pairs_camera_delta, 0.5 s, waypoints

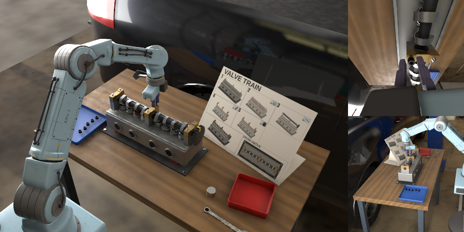R -69 -61 1378, 0 77 64, -36 60 -71, 21. Base. Camera 1030, 0 -77 -64

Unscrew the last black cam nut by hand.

position x=+6 y=+5 z=-7 rotation rx=+0.6 ry=+48.6 rz=+40.8 | base forward=+0 left=+0 turn_left=+0.0
